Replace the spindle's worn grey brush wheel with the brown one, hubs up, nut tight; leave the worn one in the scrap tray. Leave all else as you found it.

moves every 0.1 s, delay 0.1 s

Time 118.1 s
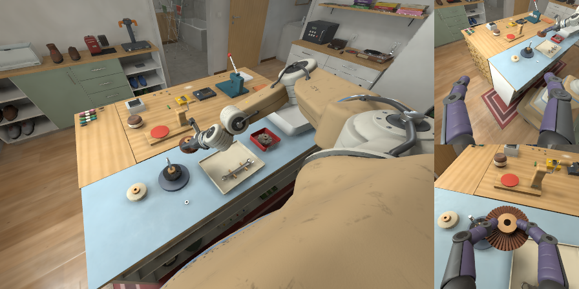C547 R476623369448564556572499569029t500478645i500523646e566553359 L363564211514551585599490490126t500575646i500426647e412533135 E458548

B493539577
R509507505 B493537573
R503510505499501499500 L504502508 B494535568
R499510503 L499505507 B495530556
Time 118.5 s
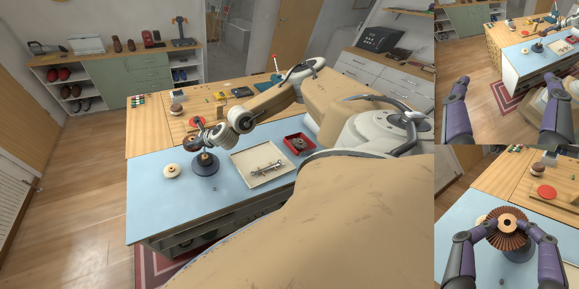C547 R477623371447564556573500568029t500478645i500523646e565553360 L365561212512551585599492490126t500575646i500426647e410534135 E458548

R501509504499500499500 B496525545
L504502506500501499500 B498516530
R506508504 B499508516
L506501508
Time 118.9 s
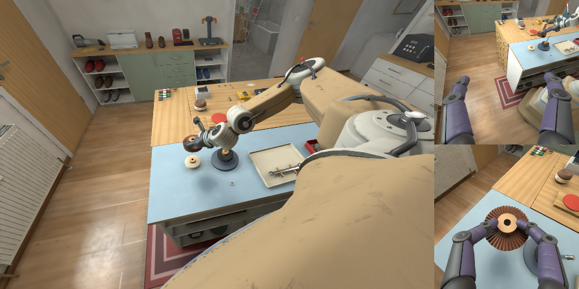C547 R478624371448564556573499568029t500478645i500523646e567553360 L366562213513551585599492490126t500575646i500426647e411534136 E458548

R503509505
hold
R500507501499500499500
hold
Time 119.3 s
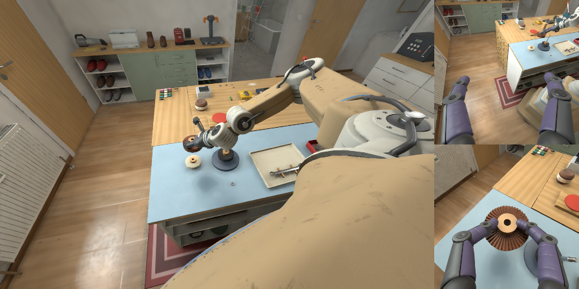C547 R477624370448564556573500569029t500478645i500523646e565553359 L365562212514551585599491489126t500575646i500426647e410534134 E458548

hold
hold
hold
hold
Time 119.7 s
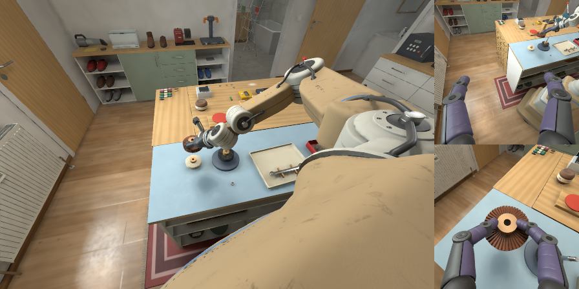C547 R477624371448564556573499569029t500478645i500523646e565553359 L365562212513551585599491490126t500575646i500426647e410534134 E458548

hold
R513508507499504500500
R526509513499508500500
R539511518499512500500
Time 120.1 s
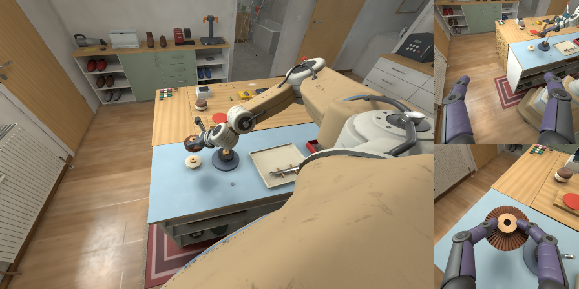C547 R482625372451565558576500565029t500478645i500523646e569553359 L365562212514551585599491489126t500575646i500426647e411534134 E458548

R546512522500514500500
R549513524500515500500
R549512523500515500500
R547512522499515500500
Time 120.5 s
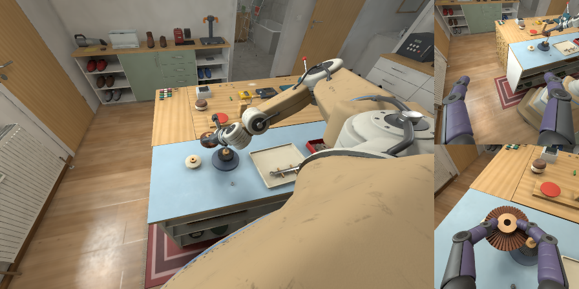C547 R503627382465564568589500546029t500478645i500523646e579553356 L365562212514551585599491489126t500575646i500426647e410534134 E458548

R545511521500515500500
R537510518500512500500
R528509513500509500500
R516507508
